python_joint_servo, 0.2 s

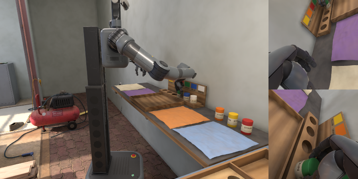R joints 46 31 -57 78 -100 52 116, 521 64 872, 24 2 -97, -13 99 -1, 37, tips 17 18 124, 26 72 125, 6 71 125, -14 43 56. L joints 42 141 -120 126 27 29 27, 220 519 936, 5 8 -100, -89 46 -1, 54, tips 17 -12 124, 27 -82 125, 6 -82 125, -13 -40 67. Torso joints 710. Base. Camera 190 -1204 1218, -2 97 -25, 100 2 -1
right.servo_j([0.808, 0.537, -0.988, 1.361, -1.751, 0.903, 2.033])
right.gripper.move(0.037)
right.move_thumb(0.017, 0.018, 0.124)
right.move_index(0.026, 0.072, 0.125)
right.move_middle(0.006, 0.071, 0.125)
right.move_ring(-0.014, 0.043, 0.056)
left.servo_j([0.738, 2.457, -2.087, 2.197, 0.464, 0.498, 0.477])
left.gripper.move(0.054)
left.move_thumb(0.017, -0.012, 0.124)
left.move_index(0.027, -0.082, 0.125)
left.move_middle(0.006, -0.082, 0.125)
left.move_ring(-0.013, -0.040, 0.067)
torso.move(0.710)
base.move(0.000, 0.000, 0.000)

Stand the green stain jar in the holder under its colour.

right.gripper.move(0.040)
right.move_thumb(0.017, 0.016, 0.124)
right.move_index(0.026, 0.074, 0.125)
right.move_middle(0.006, 0.073, 0.125)
right.move_ring(-0.013, 0.043, 0.056)
left.move_index(0.027, -0.083, 0.125)
